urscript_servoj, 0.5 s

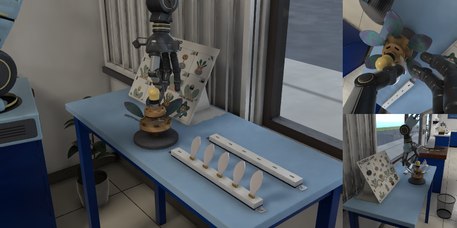R joints -19 23 -12 116 -9 53 -30, 579 28 185, -16 -23 -96, 70 66 -27, 14, tips 0 -4 172, 30 51 178, 0 33 178, -30 83 181. Torso joints 505. Base. Camera 133 -1178 640, 34 85 -40, 92 -38 -3
servoj([-0.3346, 0.4032, -0.2087, 2.0232, -0.1554, 0.9188, -0.5174])
rq_move(232)
set_thumb([0.000, -0.004, 0.172])
set_index([0.030, 0.051, 0.178])
set_middle([0.000, 0.033, 0.178])
set_ring([-0.030, 0.083, 0.181])
set_torso([0.505])
set_base([0.000, 0.000, 0.0000])

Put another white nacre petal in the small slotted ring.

servoj([-0.3061, 0.3890, -0.2256, 1.9701, -0.1437, 0.9804, -0.5134])
set_thumb([0.000, -0.005, 0.171])
set_index([0.030, 0.051, 0.179])
set_middle([0.000, 0.032, 0.177])
set_ring([-0.030, 0.075, 0.181])
set_base([0.000, 0.000, 0.0001])
